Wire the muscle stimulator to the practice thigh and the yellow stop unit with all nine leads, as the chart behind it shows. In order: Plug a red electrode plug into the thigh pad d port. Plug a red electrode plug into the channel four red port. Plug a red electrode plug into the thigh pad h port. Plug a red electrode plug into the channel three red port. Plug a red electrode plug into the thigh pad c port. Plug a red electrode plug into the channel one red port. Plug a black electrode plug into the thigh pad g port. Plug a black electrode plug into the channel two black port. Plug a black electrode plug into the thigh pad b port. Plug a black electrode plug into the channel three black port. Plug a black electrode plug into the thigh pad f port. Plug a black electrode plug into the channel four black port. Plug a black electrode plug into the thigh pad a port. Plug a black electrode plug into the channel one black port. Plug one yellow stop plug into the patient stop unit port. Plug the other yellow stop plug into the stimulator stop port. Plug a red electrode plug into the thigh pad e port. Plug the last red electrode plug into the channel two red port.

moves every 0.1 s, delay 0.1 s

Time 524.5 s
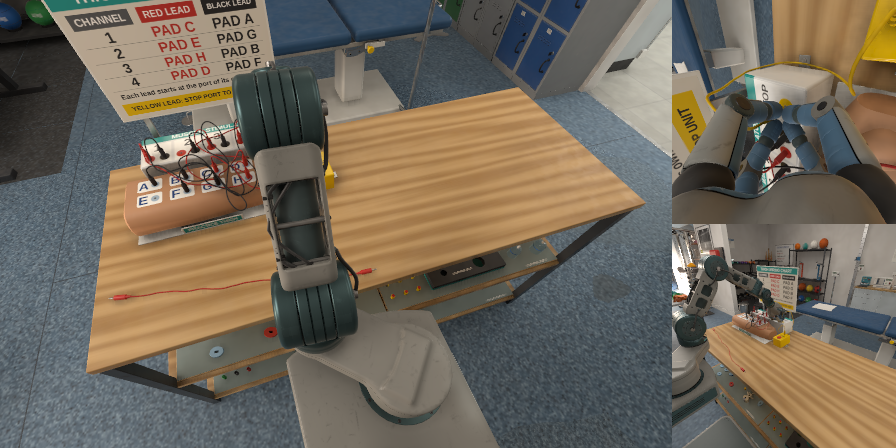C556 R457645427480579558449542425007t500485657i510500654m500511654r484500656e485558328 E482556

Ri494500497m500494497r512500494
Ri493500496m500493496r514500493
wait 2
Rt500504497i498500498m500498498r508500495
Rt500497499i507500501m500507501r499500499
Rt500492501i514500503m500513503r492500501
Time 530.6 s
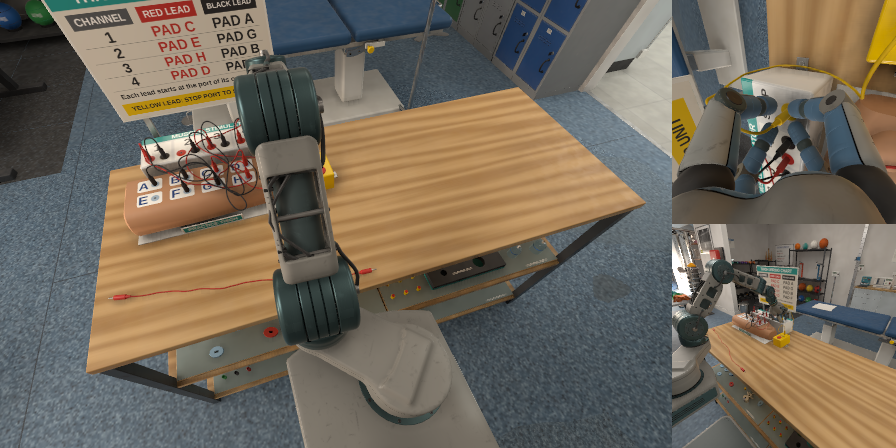C556 R456646430484585550451538421026t500475657i520500655m500520655r476500657e483562333 E482556

R501499499i507500503m500506503
R501498498i507500503m500506503
R501497497i507500502m500506502
hold
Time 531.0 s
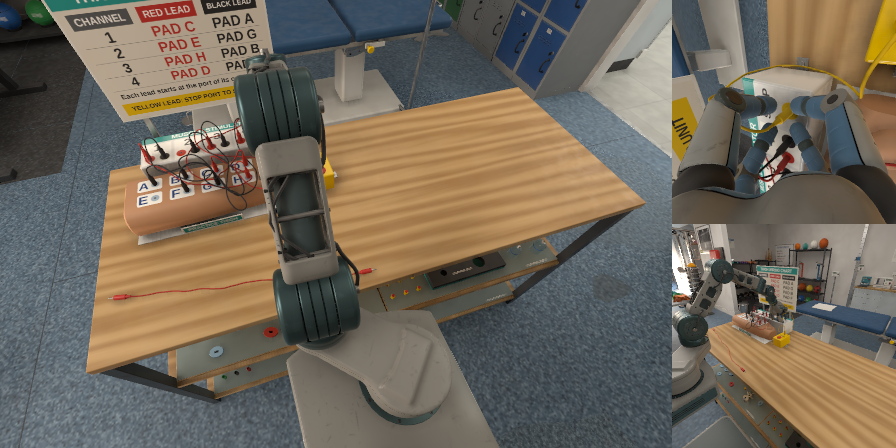C556 R457645430484585550451538421031t500475657i525500658m500525658r475500657e484561332 E482556

R500499499m500502500
Ri502500500m500499499
Ri501500500m500498499
R500497500t500498501i502500500m500500499r498500501
R501484497r498500500
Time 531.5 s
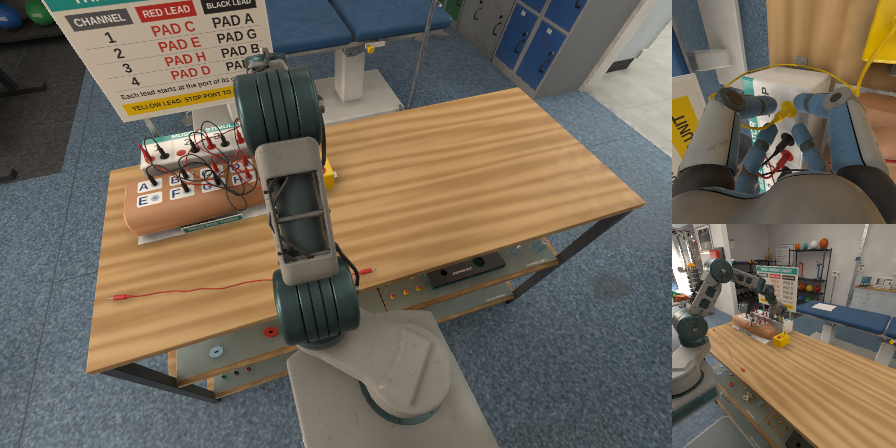C556 R457644429484585550451537421033t500475657i529500658m500527658r475500657e484561332 E482556

R502469494i499500499
R504459489t500499500i498500499
R505456484i497500499
R507459477
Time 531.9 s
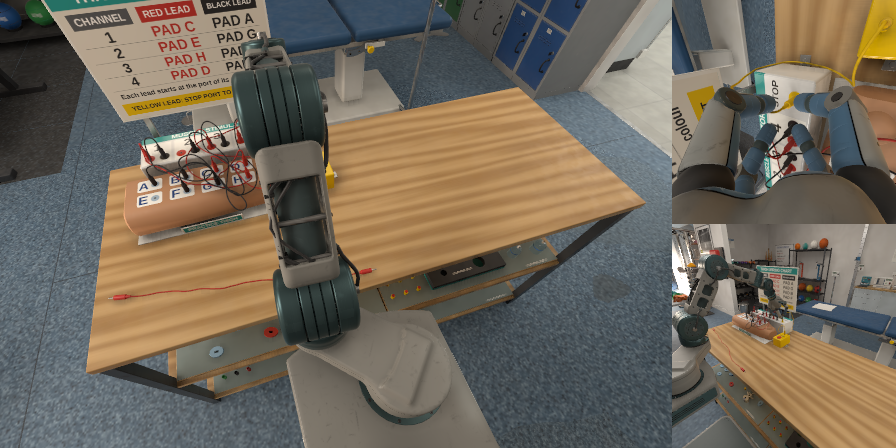C556 R458631425484585551451538421036t500473658i529500658m500528657r473500657e486555324 E482556

R510463470i499500500
R512470463
R513477458
R514483457
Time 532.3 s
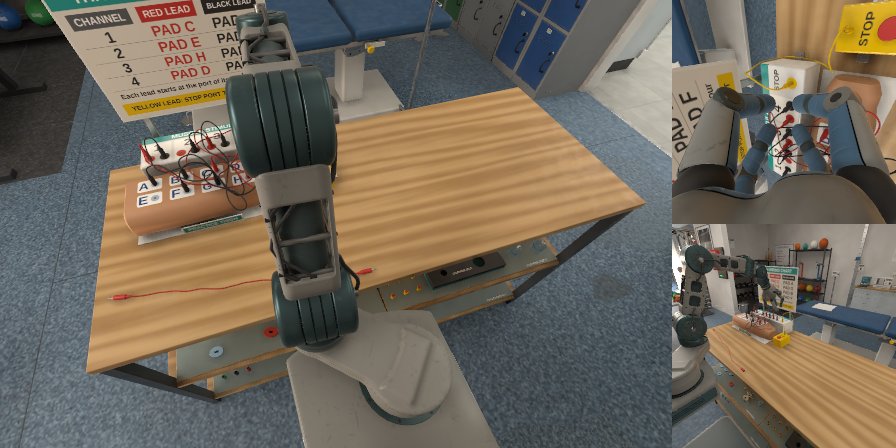C556 R462616412484585551451538421036t500473658i527500657m500528657r473500657e489549307 E482556

R513488460
R509494475
hold
Rm500499500
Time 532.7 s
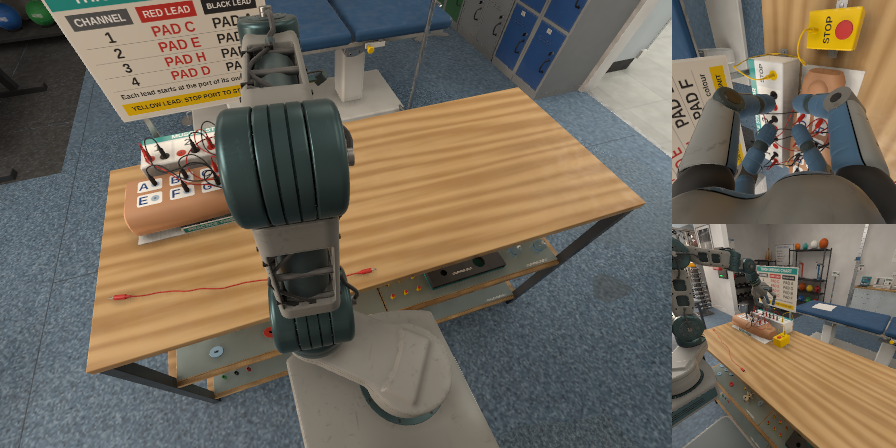C556 R466611399484584551451538422036t500473658i527500657m500528657r473500657e491547296 E482556

hold
R500500499
R498500500500501501500
R495501501499502502500
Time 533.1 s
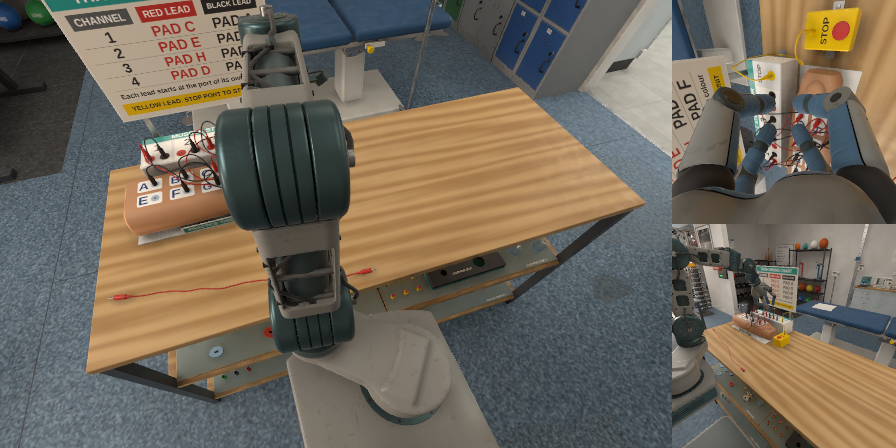C556 R466612398484585550451538421035t500473658i527500658m500527657r473500657e491547296 E482556

R490502501499502503500
R484503502499503505500
R478504502498505508500
R473505502497506510500
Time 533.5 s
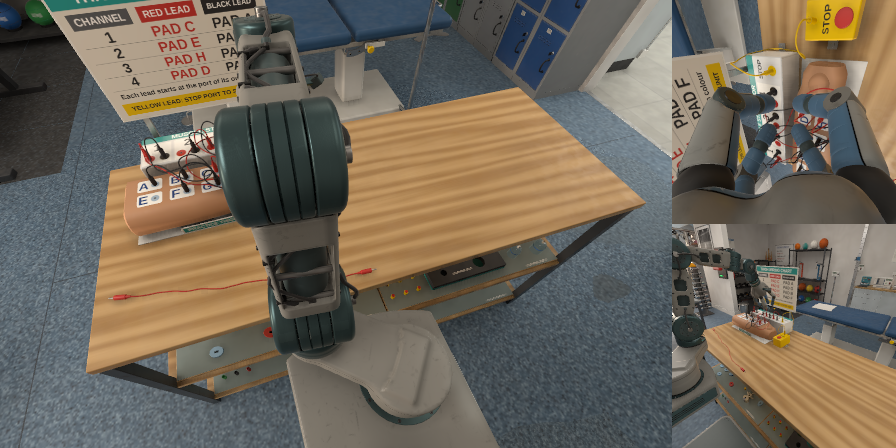C556 R462612399482585550447534423035t500473658i527500658m500527657r473500657e490547297 E482556

R468505501497507511500e500500511
R464506499496508512500e502499512
R461507497494509514500e502500513
R458507493492510516500e501501514
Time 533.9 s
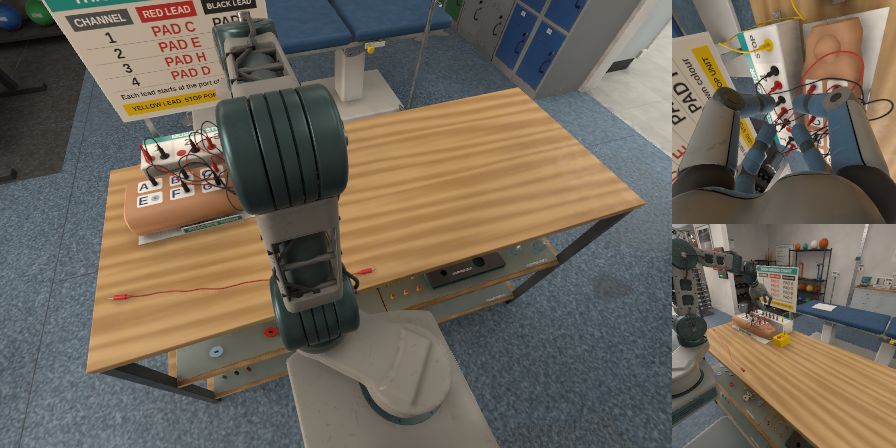C556 R448615399474584548434521428035t500473658i527500658m500527657r473500657e490547301 E482556

R455508489491510517500e502501514
R454509486489511517500e502501515
R454509482487511517500e502501515
R454508476485512518500e502501514
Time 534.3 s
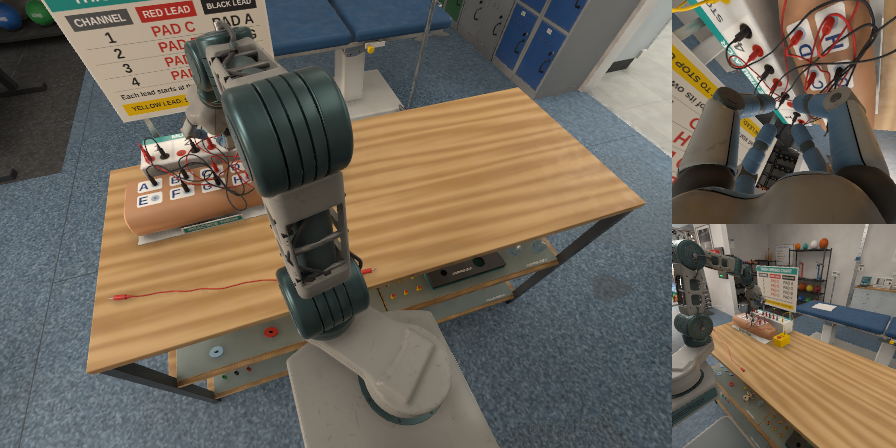C556 R429618395461582542421494439035t500473658i527500658m500527657r473500657e490548308 E482556

R456508471483512518500e503501513
R458508468482513517500e503501513
R461506465480513517500e504501512
R464505462479513517500e505501511
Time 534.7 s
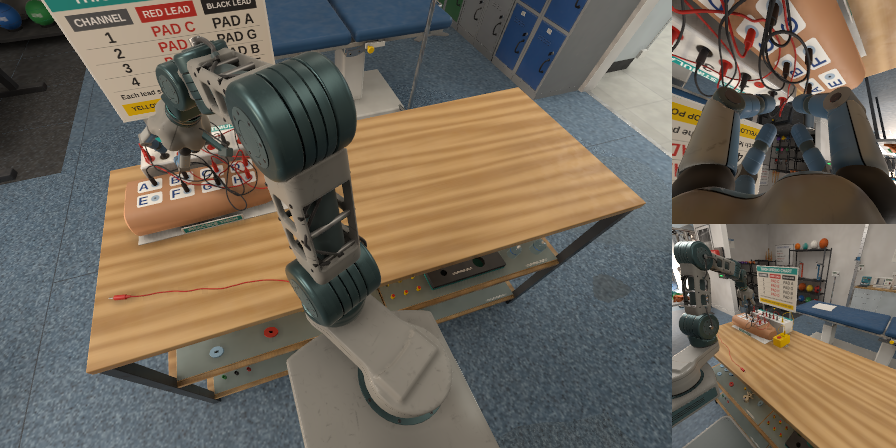C556 R409622383448579531417461460035t500473658i527500658m500527657r473500657e491548313 E482556

R468504460478514516500e505501510
R471502459476514515500e505501508
R475501457476513513500e505502507
R480501456476512512500e505502505
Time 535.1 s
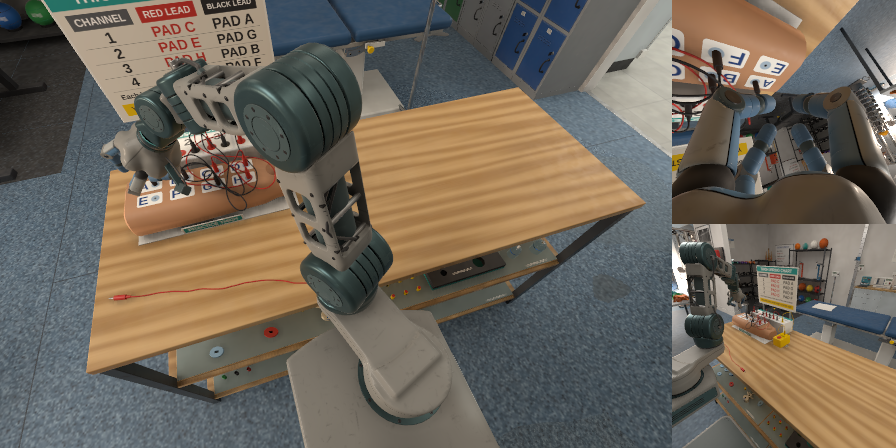C556 R394623365435574519425435494035t500473658i527500658m500527657r473500657e492549317 E482556

R484501456476511511500e505501504
R487500457476510509500e505501504
R490500460477508507500e504502503
R494500463479507505500e504502501
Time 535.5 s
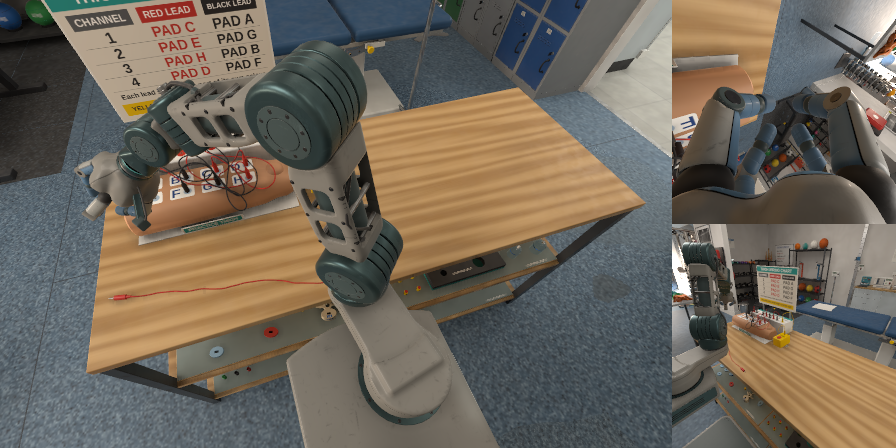C556 R386624344425566504439429536035t500473658i527500658m500527657r473500657e495549318 E482556

R496500466482506504500e504501500
R498499470484505503500e504501500
R499499476486504502500e503501501
R500500482490503502500e503501501
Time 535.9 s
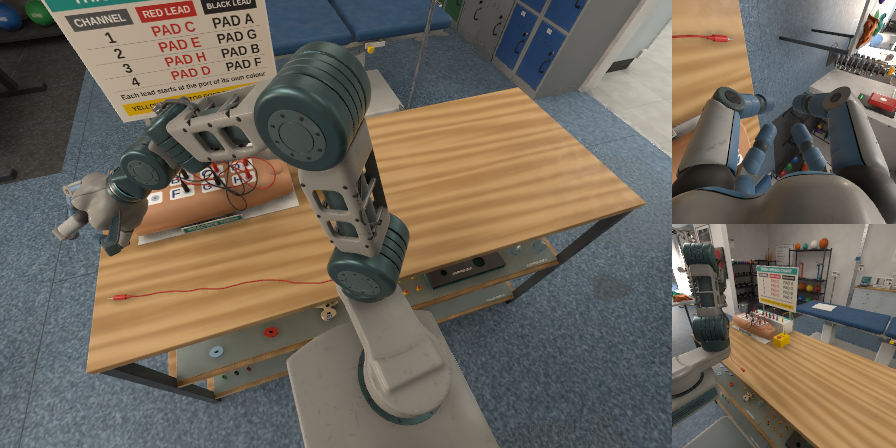C556 R384623331422562495446437556035t500473658i527500658m500527657r473500657e496550318 E482556

R500500486493502501500
R500500492496501501500
hold
hold
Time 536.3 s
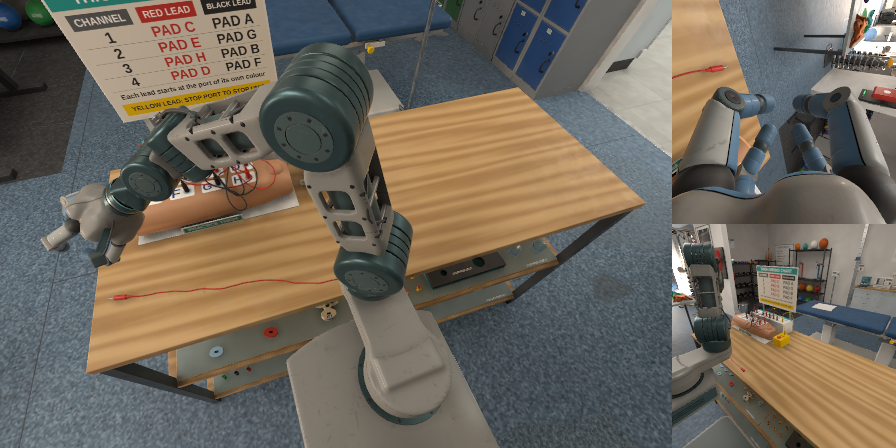C556 R384623325421560491450443565035t500473658i527500658m500527657r473500657e497550318 E482556

hold
R500517500
R500536500
R500549500
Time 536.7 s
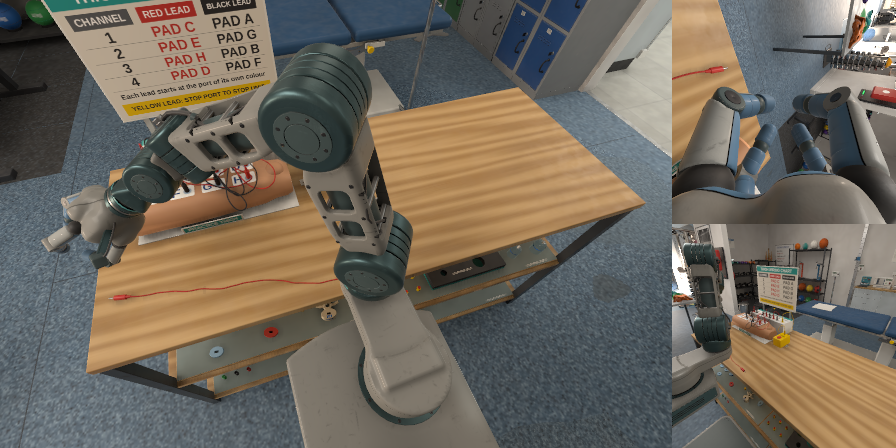C556 R383626325420560491450443565035t500473658i527500658m500527657r473500657e495550319 E482556

R501553500
R502554499
R501553500499500500500
R501545500
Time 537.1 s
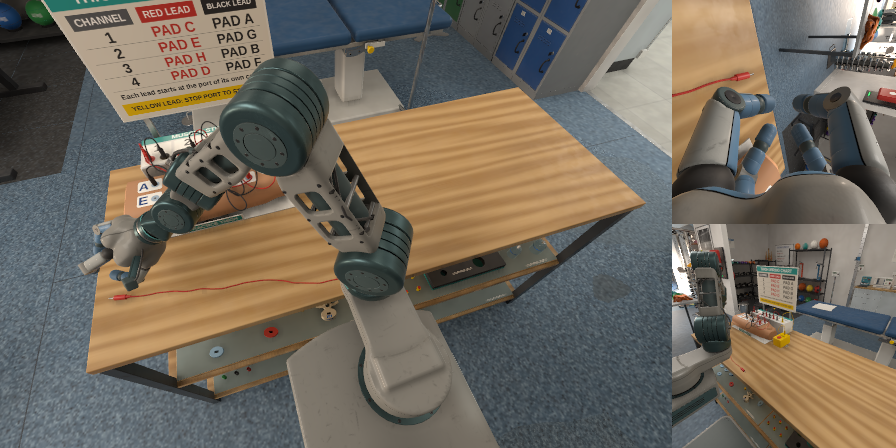C556 R384648324421560491450443565035t500473658i527500658m500527657r473500657e483556322 E482556

R501534500
R501518500
hold
hold
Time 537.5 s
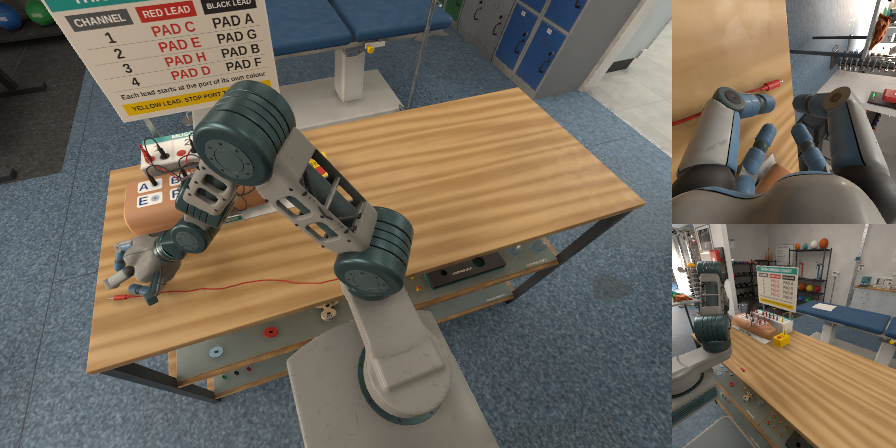C556 R384663324420560490450444566035t500473658i527500658m500527657r473500657e474564326 E482556

hold
R490503490501501499500
R482505481
R481508480
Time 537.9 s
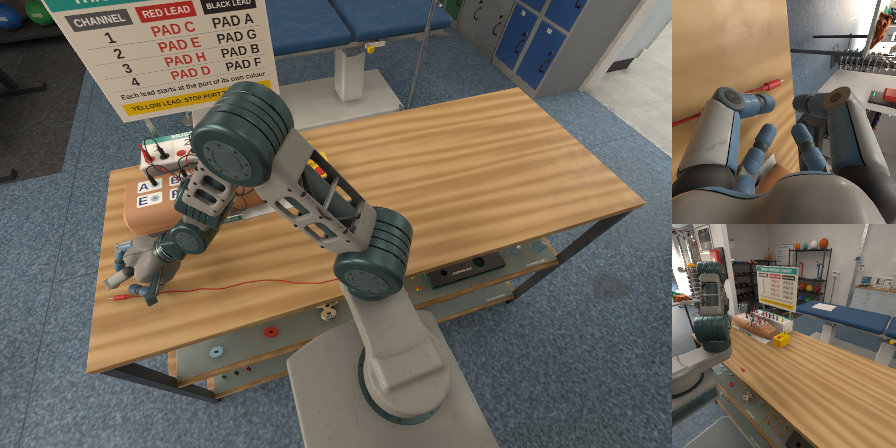C556 R382663323421560491450444566035t500473658i527500657m500527657r473500657e472564324 E482556

R488510487500501500500
R494511494
R498510497
R500508499
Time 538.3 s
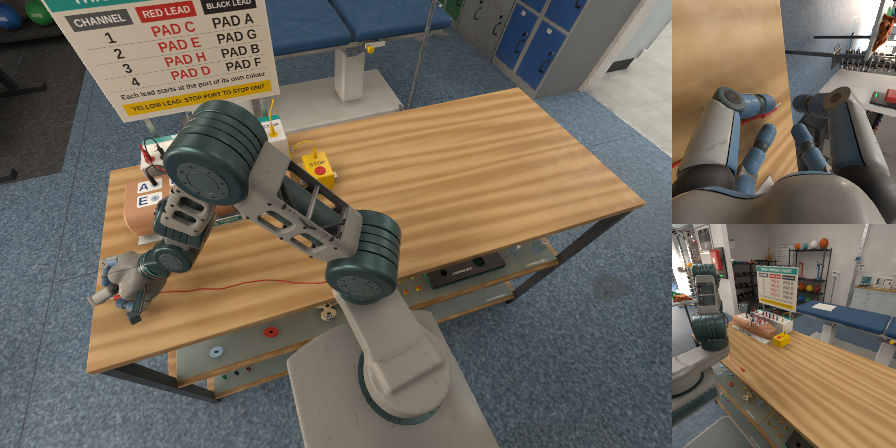C556 R377668317421561492450444566035t500473658i527500657m500527657r473500657e466567320 E482556

R501506500
R500506500
R500508500t500504500i495500500m500496500r504500500
R500510501r503500501
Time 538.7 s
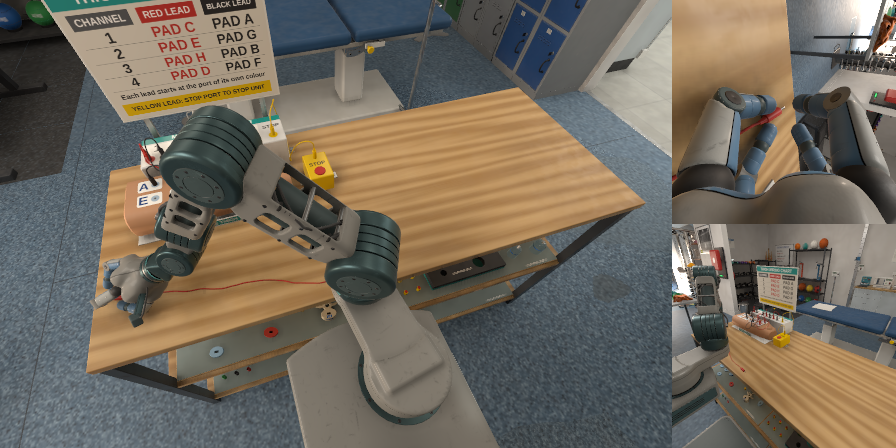C556 R376670317421560492450443566033t500475657i527500657m500527657r474500657e464569320 E482556

R500511501t500503501i495500500m500496500r502500501
Rt500501502i495500500m500496501r501500502
Rt500495502i495500500m500496500r500500502
Rt500497501i499500500m500499500r497500502
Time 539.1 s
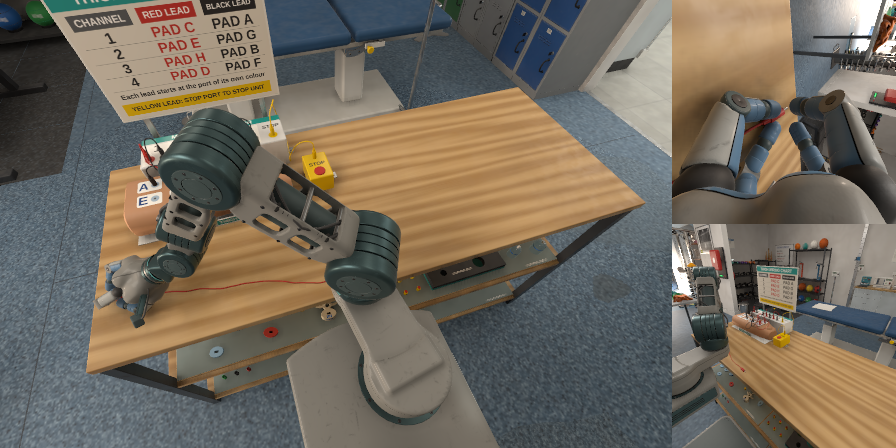C556 R376671317420560492451443566021t500482656i521500658m500522658r482500656e463570321 E482556

Rt500500499i496500498m500496498r501500500
Rt500502500i494500497m500495497r503500499
hold
R501507500
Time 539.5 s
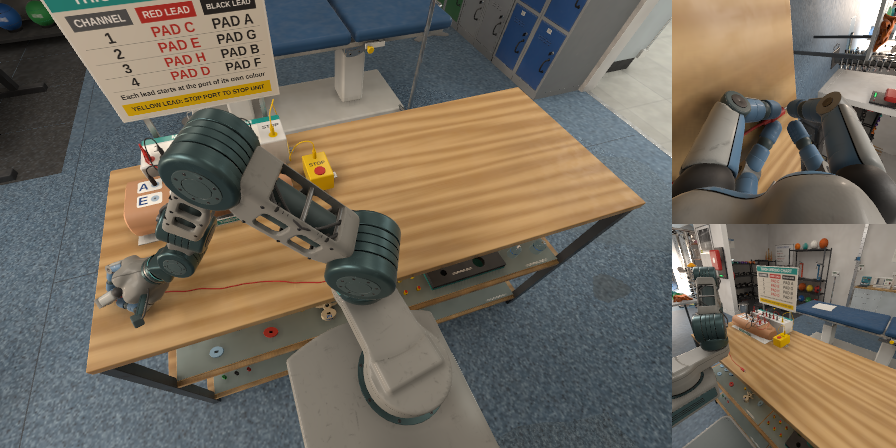C556 R376671317420560492451443566016t500483656i516500656m500517656r483500656e463570320 E482556

hold
hold
R501504500t500502500m500499500r503500499
R501500500
R501495500m500499500
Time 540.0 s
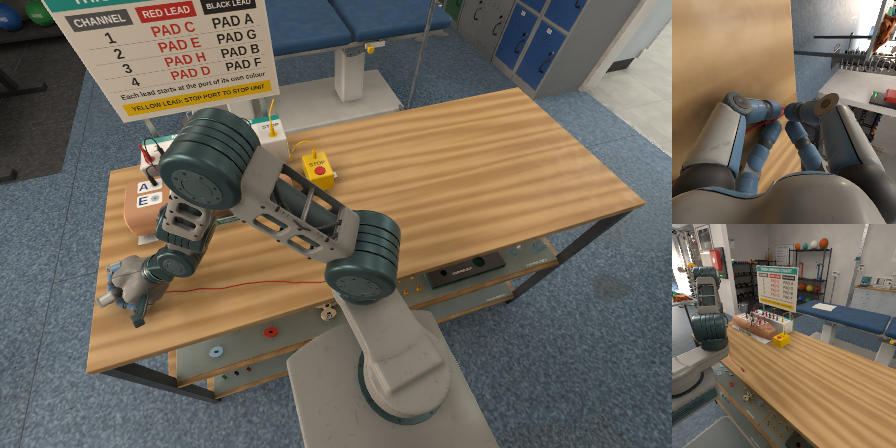C556 R376671317421560492450443566014t500483656i514500655m500515655r483500656e463569320 E482556

R500490500
R500484500t500502499i501500501m500501501r503500499
R500483500r502500499
R500488500
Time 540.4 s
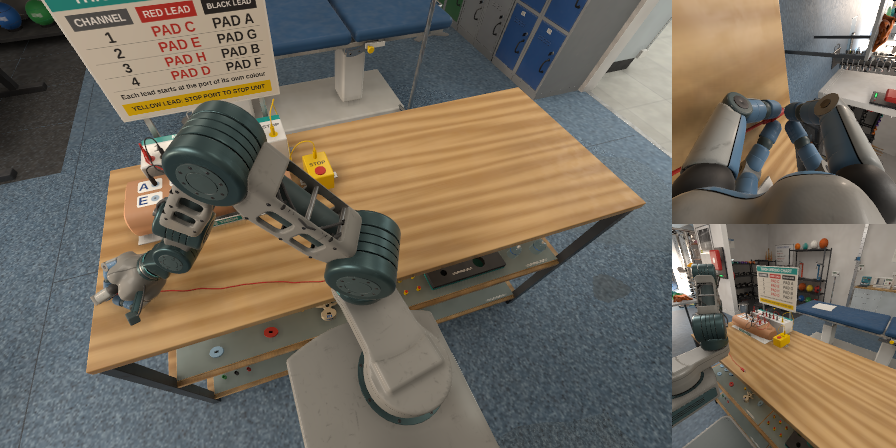C556 R377666317421561492450444566014t500482657i514500655m500515655r482500657e466566320 E482556

hold
hold
hold
R500482500503499500500
R500464500507498499500
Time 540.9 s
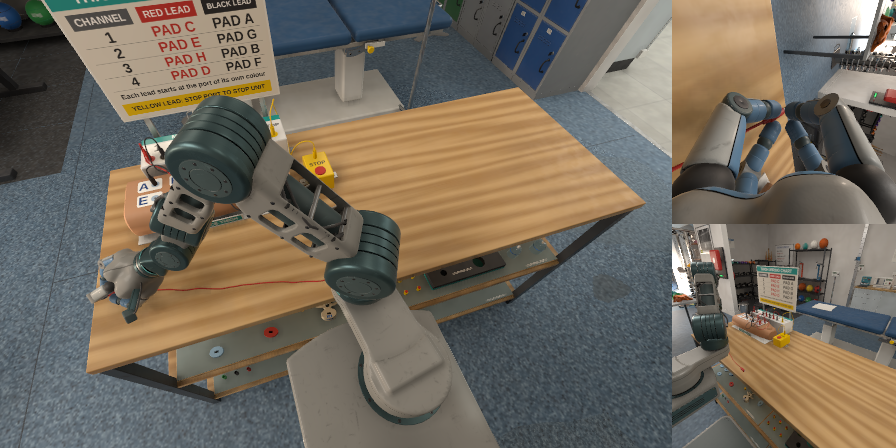C556 R377664317421561492450444566015t500482657i515500656m500516655r481500657e468565319 E482556

R501455502511497498500
R502455506514496497500
R502461509516495496500
R503469511517494495500
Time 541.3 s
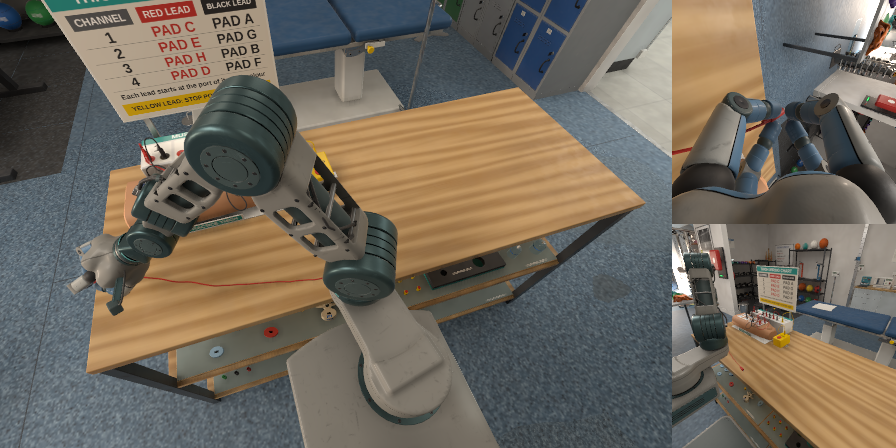C556 R377647318423563498446436555015t500482657i515500656m500516656r481500657e479555315 E482556

R503476513517493494500i499500499m500499499r504500498
R502480515517493494500t500503499i498500499m500498499r505500498
R503483515516493494500i497500499r506500498
R503486515516493493500i498500499
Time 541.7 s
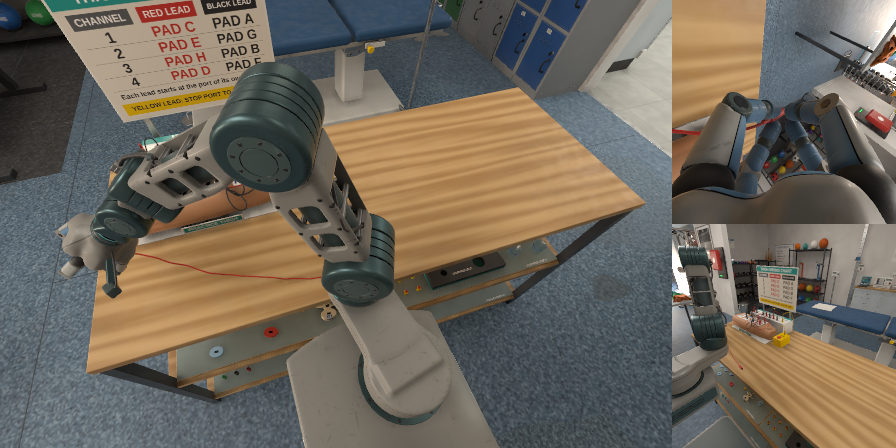C556 R378636324428569507436430532014t500482657i514500655m500515655r482500656e486551313 E482556

R504488516515493492500r505500498
R504489516515492492500m500499500
R503490516515492492500
R503491516515492492500
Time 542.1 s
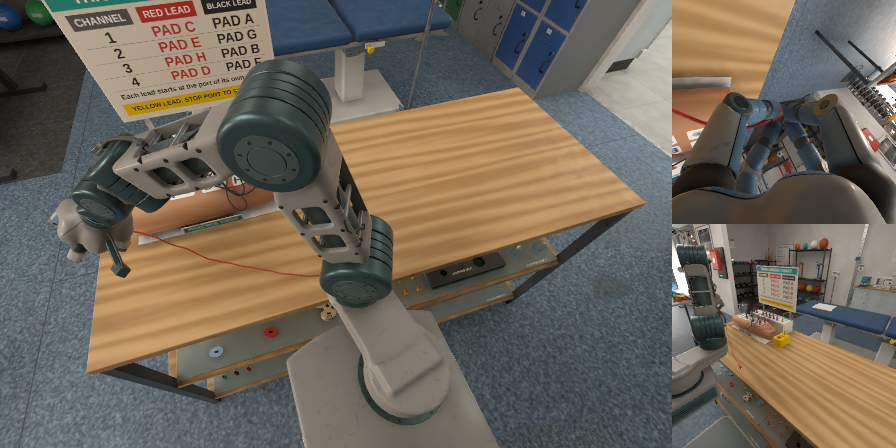C556 R381630332435574516425434505013t500483657i512500654m500514655r482500657e487550312 E482556

R504492516514492491500
R504492516514492491500
R503493516514492491500
R503494516513492491500
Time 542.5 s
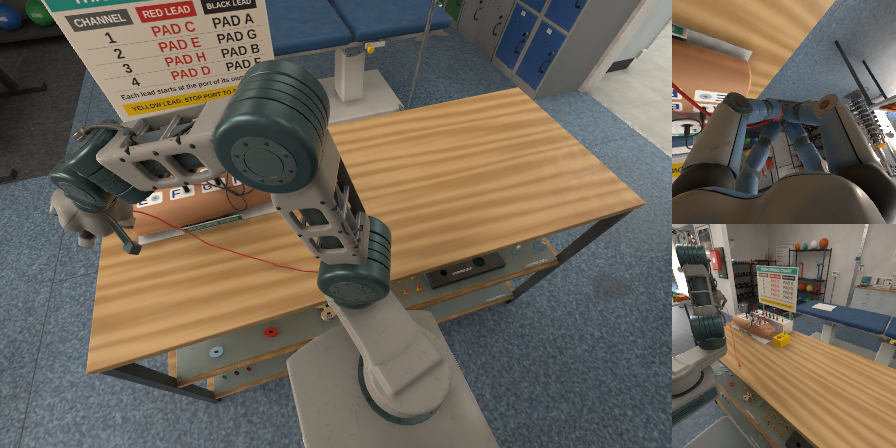C556 R382627338442578523419444484012t500483657i512500654m500514655r482500657e486550311 E482556

R504495517513492490500
R504495517513492490500
R504496516513491490500
R504496516512491489500
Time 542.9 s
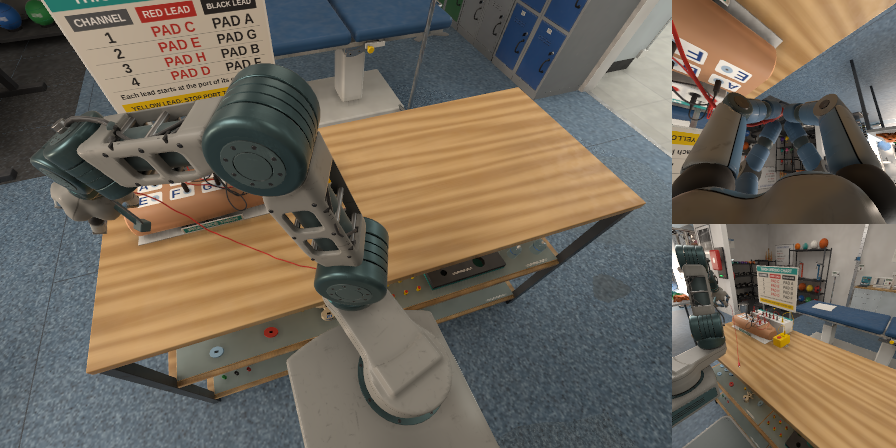C556 R384625346449580532415461464012t500483657i512500654m500514655r482500657e484551311 E482556

R504496516512491489500
R503497516512491489500
R504498517512492488500
R504498516511492488500
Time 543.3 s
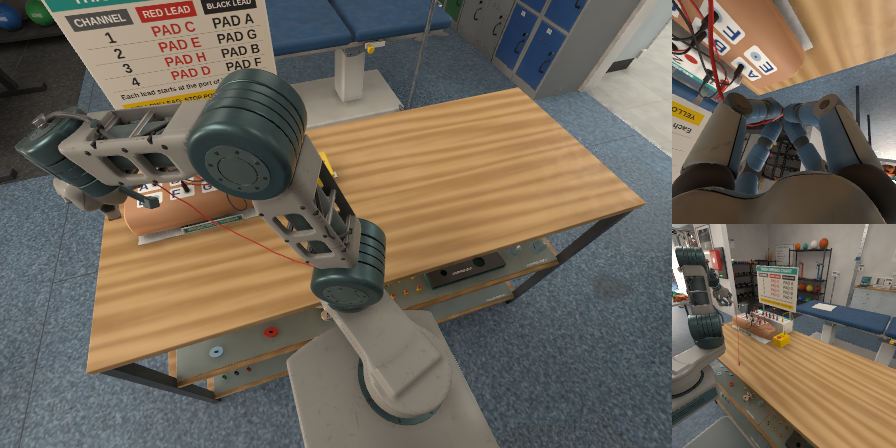C556 R386623353458581540417483447012t500483657i512500654m500514655r482500657e480552310 E482556

R503500515511491488500
R503501516511491488500
R503502515510491487500
R503503514510491487500
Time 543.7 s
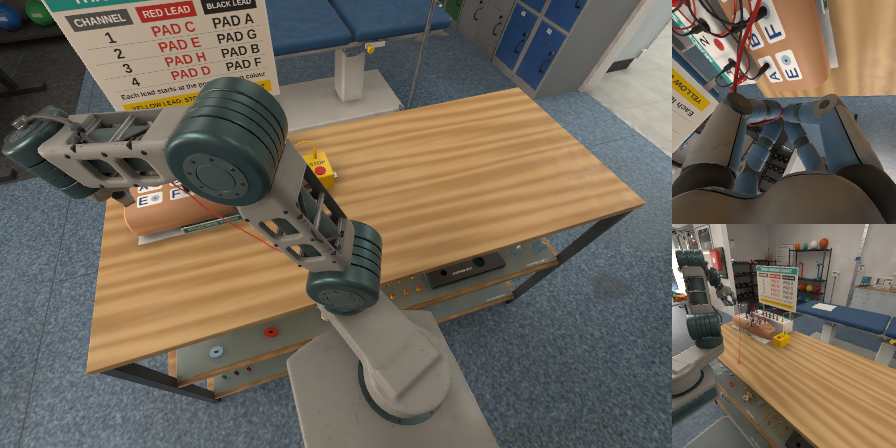C556 R388623360467581548424507435012t500483657i512500654m500514655r482500657e475554310 E482556

R504506514509491487500
R503509513509491487500
R502517511507492487500
R501523507506493488500
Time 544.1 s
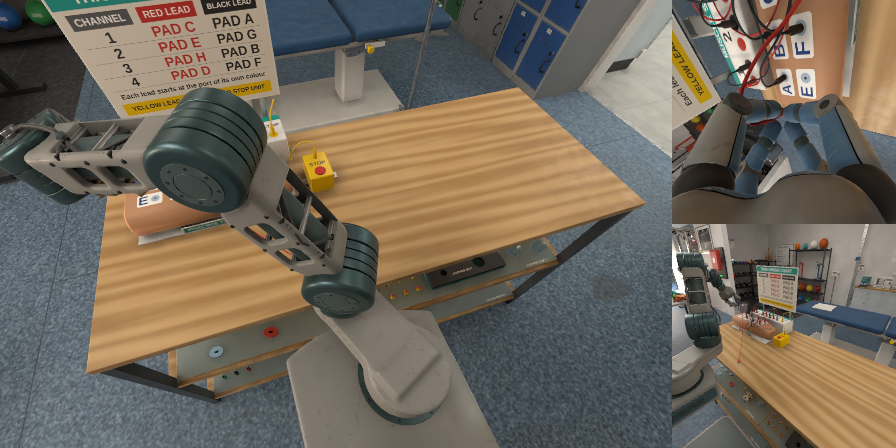C556 R389625366476580554438530428012t500483657i512500654m500514655r482500657e468556309 E482556

R501523504504494491500
R501519501502496494500i501500501r504500498
R501511500t500502499i502500501m500502501r503500499
hold
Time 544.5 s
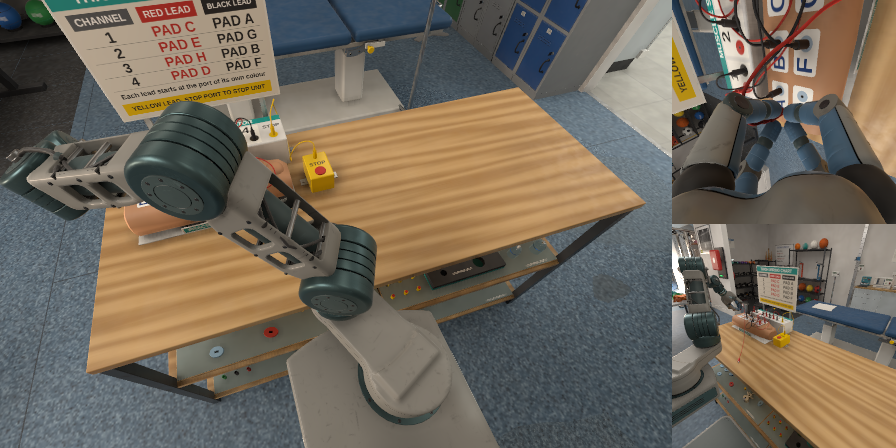C556 R390635369482580557449542425012t500483657i512500654m500514655r482500657e463560309 E482556

R500500500500500500500
R500499500
hold
hold
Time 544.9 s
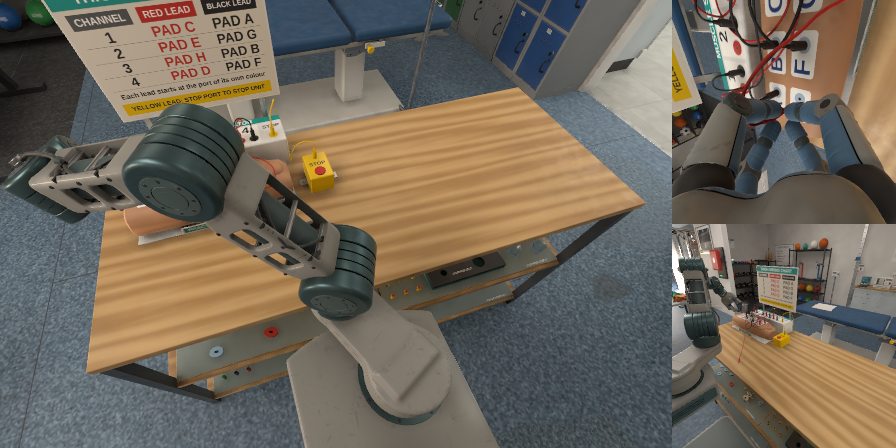C556 R390636369482580557450543425014t500483657i514500655m500515656r482500657e462560309 E482556

hold
R501506499
R501513499
R502516499
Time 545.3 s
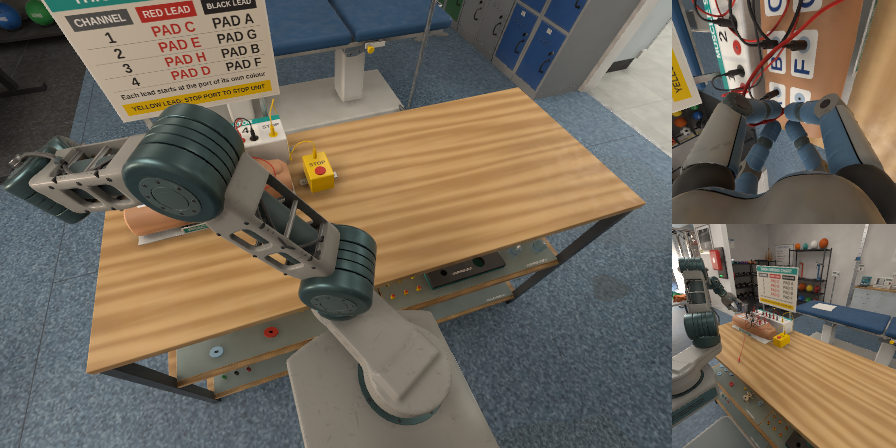C556 R390637368482580557450543425014t500483657i514500655m500515656r482500657e462561310 E482556

R502515500
R501512500
R500508500
hold
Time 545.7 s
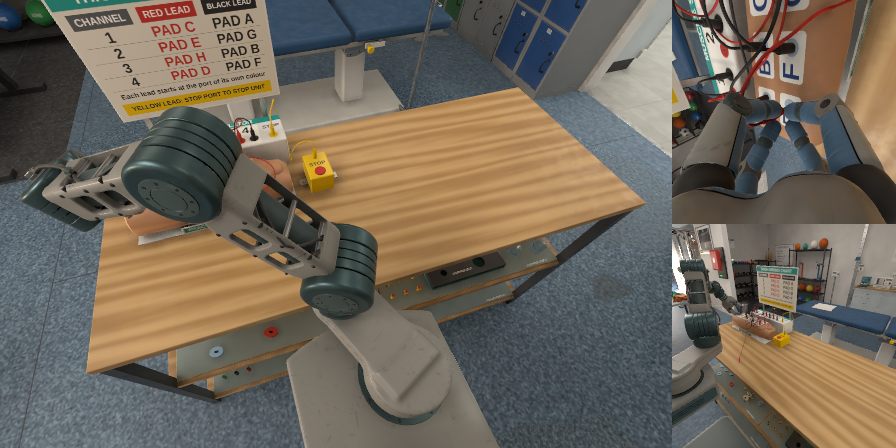C556 R390643368482580557450543425014t500483657i514500655m500515656r482500657e461562310 E482556

hold
R501500500
hold
R500500500
R499501500t500503499i498500500m500498499r505500498
R499502501t500504499i498500499r506500497
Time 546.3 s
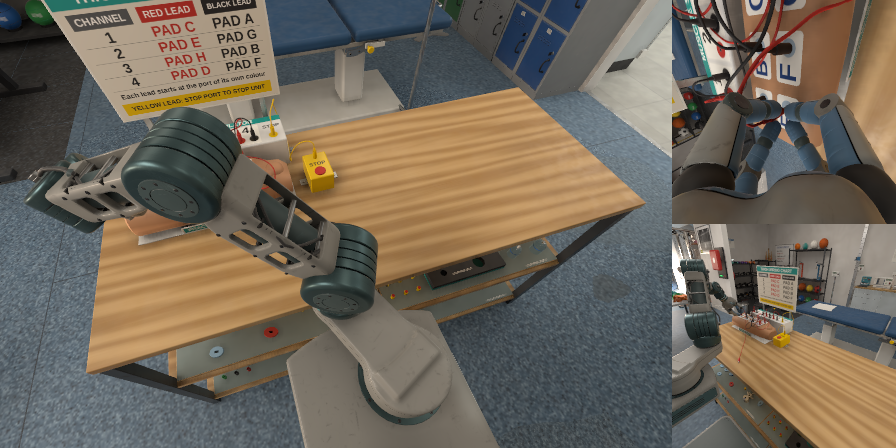C556 R390644368482580557450543425014t500483657i514500655m500515656r482500657e461562310 E482556

R499502501
R499502501
R498502501
hold
